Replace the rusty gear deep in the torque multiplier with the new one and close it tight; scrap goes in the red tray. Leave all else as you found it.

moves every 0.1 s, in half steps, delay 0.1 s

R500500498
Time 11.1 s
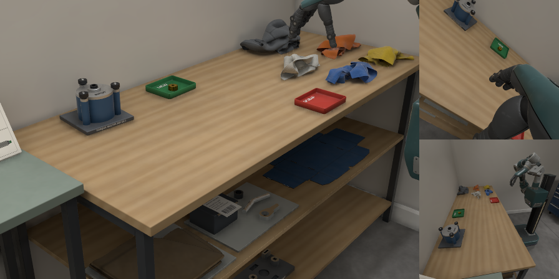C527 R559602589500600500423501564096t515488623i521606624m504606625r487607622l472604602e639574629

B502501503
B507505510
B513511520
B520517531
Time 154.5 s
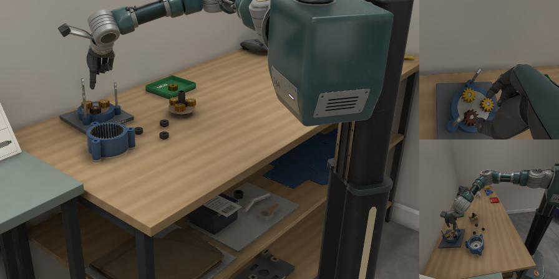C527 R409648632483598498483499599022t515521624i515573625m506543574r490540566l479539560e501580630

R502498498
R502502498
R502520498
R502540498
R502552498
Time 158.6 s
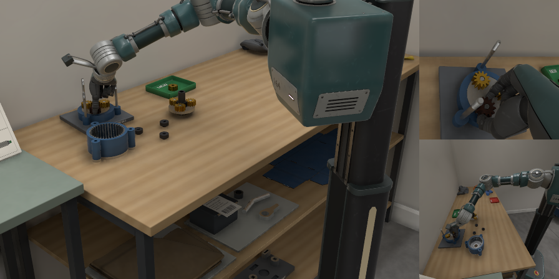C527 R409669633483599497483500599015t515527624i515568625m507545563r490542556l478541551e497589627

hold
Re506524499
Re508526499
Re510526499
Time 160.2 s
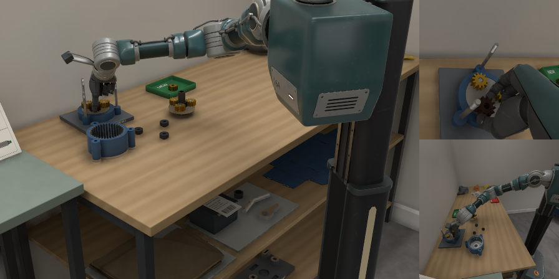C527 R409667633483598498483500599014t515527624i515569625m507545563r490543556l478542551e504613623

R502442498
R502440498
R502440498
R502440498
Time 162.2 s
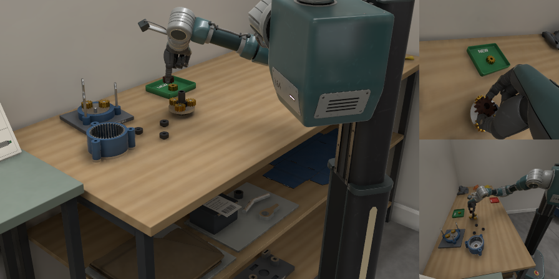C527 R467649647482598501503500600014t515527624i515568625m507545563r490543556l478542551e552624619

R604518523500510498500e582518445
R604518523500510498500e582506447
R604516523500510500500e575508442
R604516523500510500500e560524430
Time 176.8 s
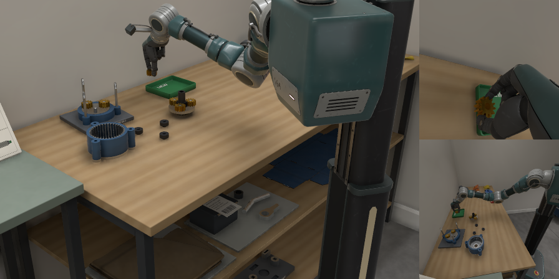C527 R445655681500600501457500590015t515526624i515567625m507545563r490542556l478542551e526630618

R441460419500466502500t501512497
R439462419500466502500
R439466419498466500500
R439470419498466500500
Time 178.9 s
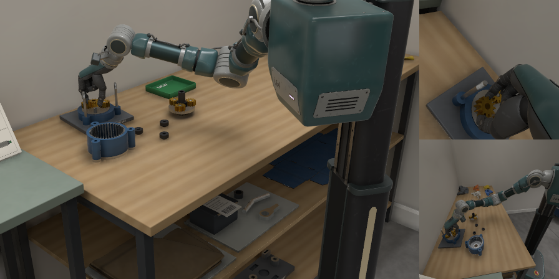C527 R409663633500600500409500541015t515526624i516567625m507545563r490543556l478542551e512630615

hold
R504496501
hold
hold
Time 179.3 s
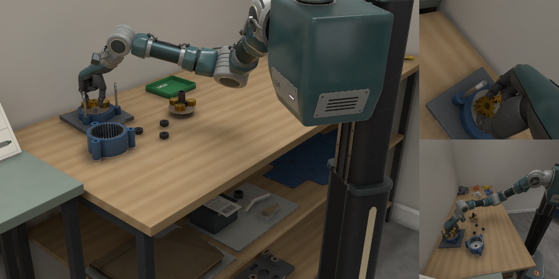C527 R409663633500600500409500541015t516526624i516567625m507545563r490543556l478542551e512630615

hold
R502498498
R504500501
R504502501
R504504503
R504504503
R504504501
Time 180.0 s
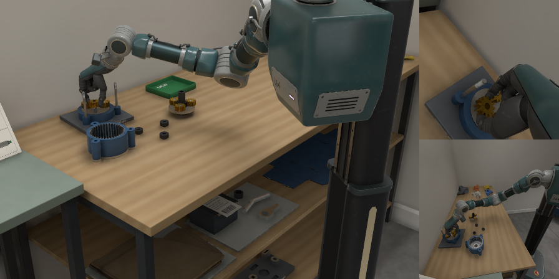C527 R409664633500600500409500541015t516526624i516567625m507545563r490543556l478542551e512630615

R502504498
R502504498
R502504498
R504506499
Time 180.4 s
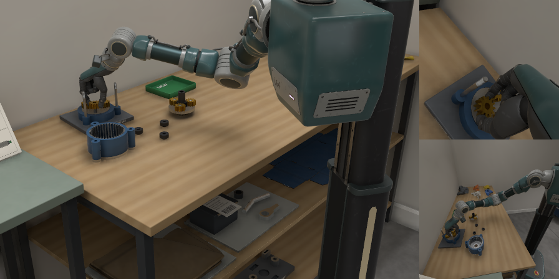C527 R409665634500600500409500541015t516526624i516567625m507545563r490543556l478542551e513630615

R504506499
R502504498
R502504498
R502506498
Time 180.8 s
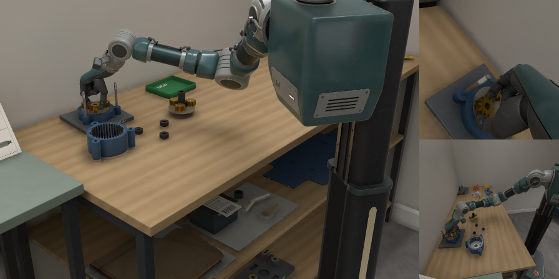C527 R409667634500600500409500541015t516526624i516567625m507545563r490543556l478542551e513631614

R502506498
R502504498
R502504498
R502504498
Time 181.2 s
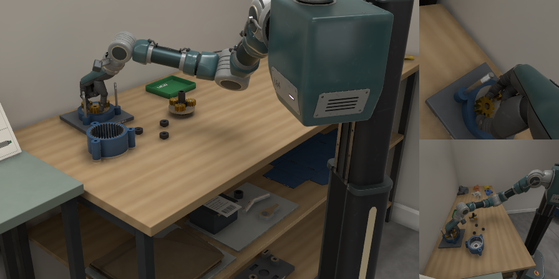C527 R409668634500600500409500541015t516526624i516567625m507545563r490543556l478542551e513631614

R502504498
R502504498
R502498498
hold
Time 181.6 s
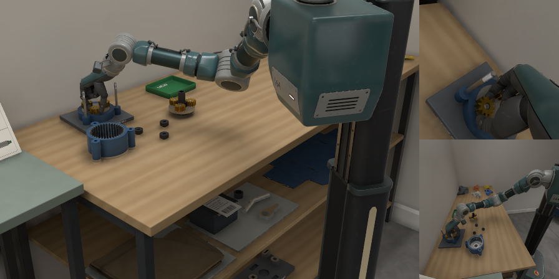C527 R409669634500600500409500541015t516526624i516567625m507545563r490543556l478542551e513631614

hold
hold
hold
hold
Rt501511498i500489497
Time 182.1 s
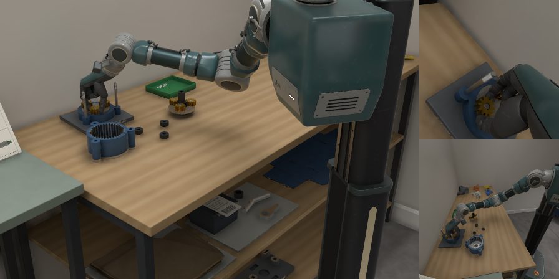C527 R409669634500600500409500541015t516526624i516567625m507545563r490543556l478542551e513631614

R504498499t500505499i500495499
Rt500500499i501500500
Rt500499500i501501500
Rt500499500i501502500
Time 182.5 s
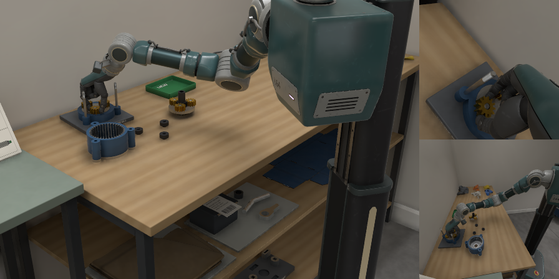C527 R409669634500600500409500541017t516525624i516568625m507545563r490543556l478542551e513631614

Rt500498500i500502500
Rt500498500i500502500
hold
Rm500500501
R502486498
R502466498
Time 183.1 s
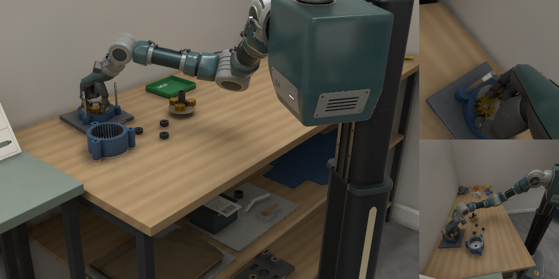C527 R409669634500600500409500541021t516522624i516571625m507545564r490543556l478542551e513631614

R502440498m500499504r500500503l500499501
R502418498t499499500i499501500m500498507r500499504l501498505
R502410498500498500500m500499507r500496505l500499504
R502418498m500500506r500498505l501498504
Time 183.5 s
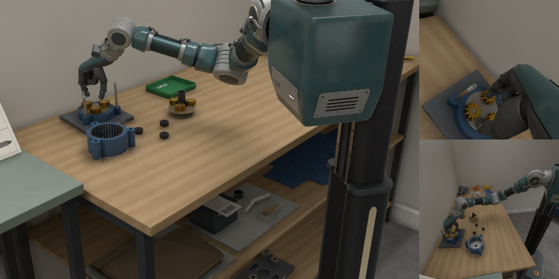C527 R409655634500600500409500541021t516522624i516571625m507544569r490542559l478540554e512628616

R502444498r500501504l501498503
R502474498r500501503l501499503
Rr500500502
Rm499500501
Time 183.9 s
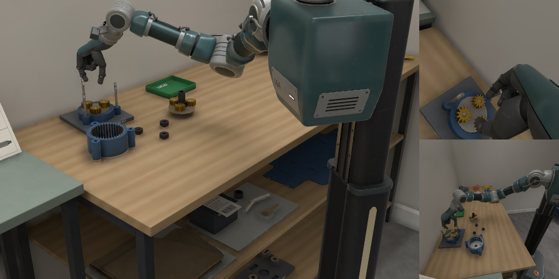C527 R409646634500600500408500540022t515521624i515572625m507544573r490541565l479539558e510623619

Rr500499501l500500501
Rl500500501
R502498502r500500501
R500498514
R496498526
R496500530
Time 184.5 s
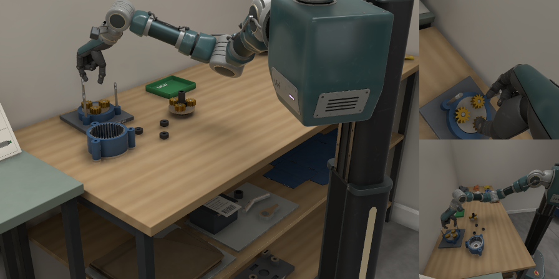C527 R409646634501600500408500540022t515521624i515572625m506544574r490540566l478539559e510623619

R496500528
R500498516
hold
hold
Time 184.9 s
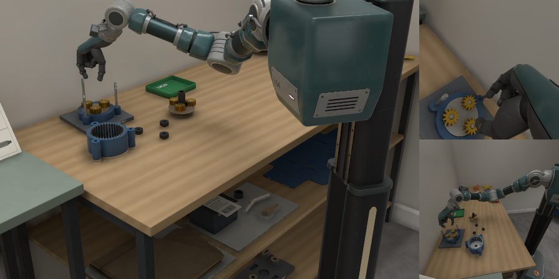C527 R407646641501600500408501540022t515521624i515572625m506544574r490540566l478539559e508621620

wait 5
Ri500501500
Rt500495501i500506501m500500505
R502500498t499485502i501517502m499506525
Rt500474501i504524501m499531545
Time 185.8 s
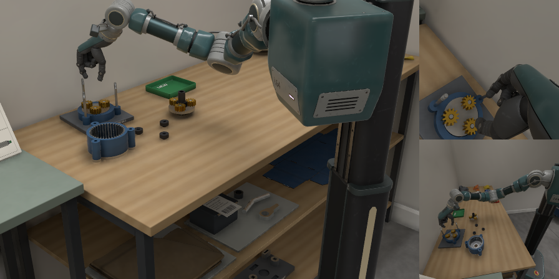C527 R408646641500600500408500540023t515520624i515574626m506544575r490540566l478539559e508621620

Rt500473498i507525498m499556543
Rt501481497i507517497m499549526
Rm503532505
Rt500496499m502515499
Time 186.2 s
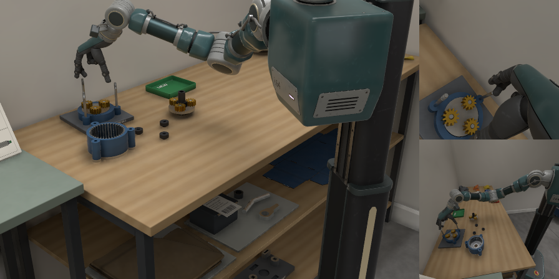C527 R407646641501600500408500540083t515494625i520601626m504584624r490540566l478539559e508621620

Rm502508499
R508498499500502500500t500503501i501498501m501500500
R532498502500510500500t500504501m500497500
R559498508500520500500
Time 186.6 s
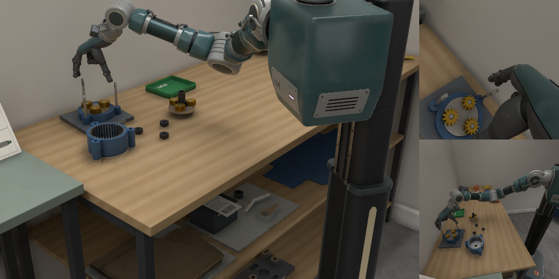C527 R408646641500600500409500541096t515488623i523604625m507606625r490540566l478539559e509621620

R585496514500530502500i500499500
R601496516500536500500
R608498519500538498500
R608502519500538498500
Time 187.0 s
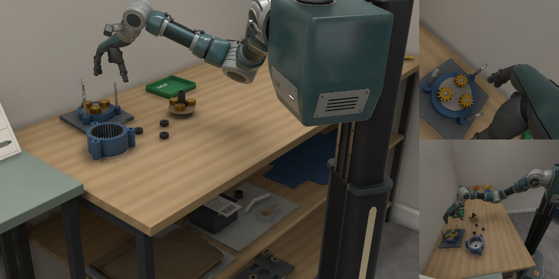C527 R424646644500600500419500558096t515492624i524602625m506603625r490540566l478539559e521628618

R608508519500538500500
R608512519500540498500
R608518519500540498500
R604524519500538498500e563524468
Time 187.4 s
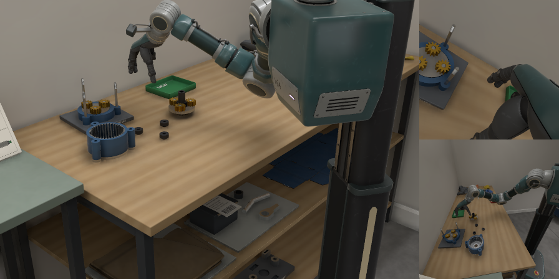C527 R447647649499600500439500579096t515492624i524602625m506603625r490540566l478539559e535636612

R599530516500536498500e561522466
R589534514500534498500e552522463
R561542509500526500500e535520467
R532542504500518498500
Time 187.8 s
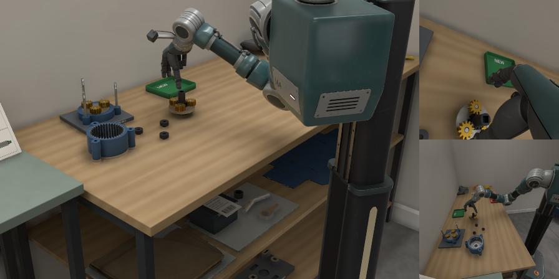C527 R469653653500600500463500593096t515492624i524602625m506603625r490540566l478539559e548642604

R510528499
R502510498
R500500498500500500500
hold
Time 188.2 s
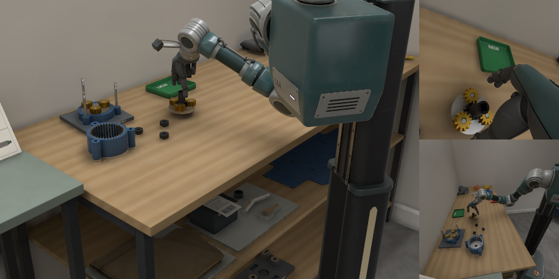C527 R473659654500600500470500595096t515492624i524602625m506603625r490540566l478539559e551644601

hold
hold
R498498498
R496498497
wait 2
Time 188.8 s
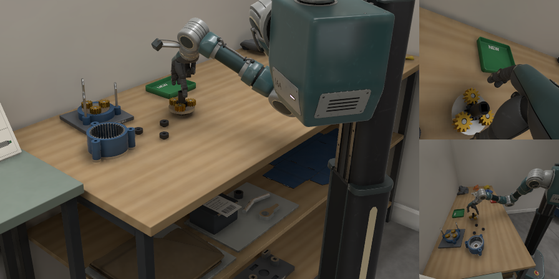C527 R472659654500600500470500595096t515492624i524602625m506603625r490540566l478539559e551644601

hold
R506524503
R509548507500502500500
R507560505
R502560500
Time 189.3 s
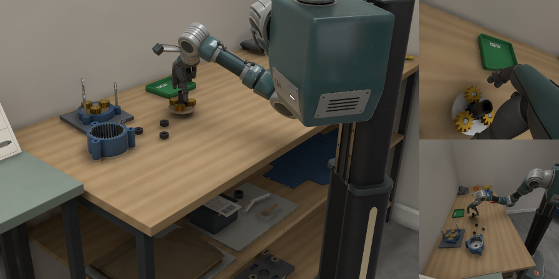C527 R473663654500600500471500596096t515492624i524602625m506603625r490540566l478539559e552645599

R500550498
R498536498
R500518498
hold
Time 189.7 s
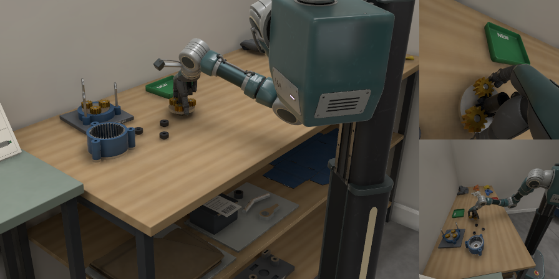C527 R474675655500600500471500596096t515492624i524602625m506603625r490540566l478539559e553648595

hold
hold
Rt500506500i500495500m500495500
hold
Rt500506500i500495500m500495500
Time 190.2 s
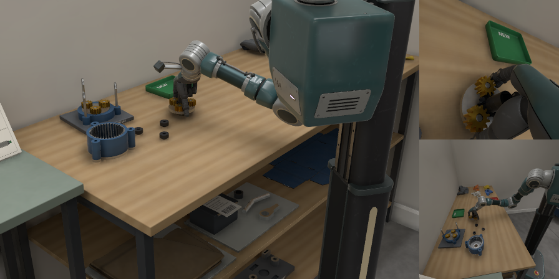C527 R474676655500600500471500596093t515493624i524600626m506602625r490540566l478539559e553648595

Rt500506500i500495500m500495500
Rt500506500i500495500m500495500
Rt500501500i500499500m500495500
Ri500501500m500495500
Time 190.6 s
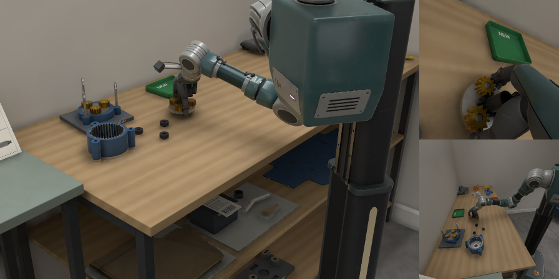C527 R474676655500600500471500596080t515499624i524594625m506594625r490540566l478539559e553648595

Rt500513501i499494501
Rt501536498i499483501m500486499r500500497l501501498
Rt503554489i498473499m500476496
Rt504558486i498470498m500473495r500500497l501501497
Rm500472495r500500497
Rl500500498
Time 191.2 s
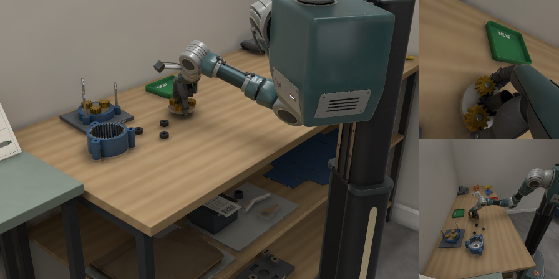C527 R474676655500600500471500596076t515503625i525593626m506593625r490540563l479540557e553648595

Rr500500497l500500498
Rt504556485r500500497l500500498
hold
R500494498r500501497l500501498
R500490498
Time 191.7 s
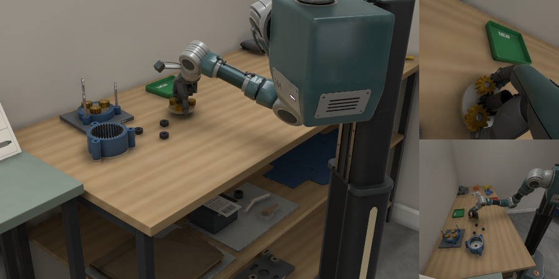C527 R474676655500600500471500596075t515503625i525594626m506593625r490540559l479540554e553648595

R500484498
R500482498i497469498r500501499l500501498
hold
hold
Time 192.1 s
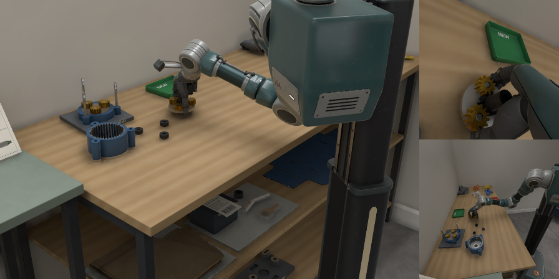C527 R474675655500600500471500596075t515503625i525594626m506593625r490541557l478541552e553648595

Rr499501499
hold
R496474497
R488450496e487488522
R473434492e471484532
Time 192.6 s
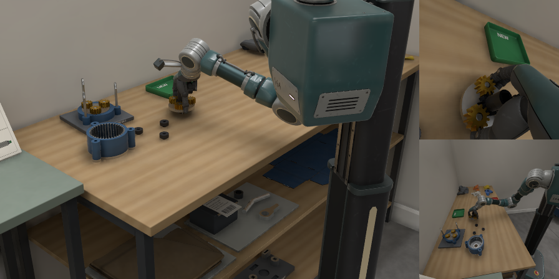C527 R473673655500600500471500596075t515503625i525594626m506593625r490543556l478542551e553647595

R453430487500502502500e451486535
R438432483500504502500e434486537
R432434482e428482538
R432438482500502500500e426478536
